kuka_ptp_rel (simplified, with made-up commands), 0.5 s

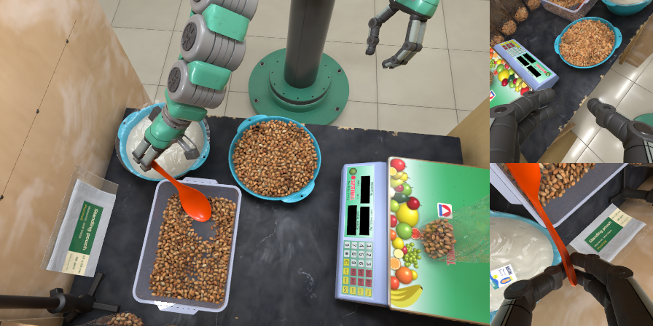R joints 9 19 -9 13 -32 19 53, 856 -347 155, 34 -54 -77, 76 -33 56, 0, tips 0 -7 145, 12 6 146, -12 4 146. L joints -4 2 9 31 -3 6 33, 599 126 260, 50 -28 -82, -76 -60 -26, 39, tips 0 29 146, 12 -28 147, -12 -27 147. Camera 1116 -62 832, -38 -10 -92, -14 99 -4

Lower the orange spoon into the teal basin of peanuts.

; hold
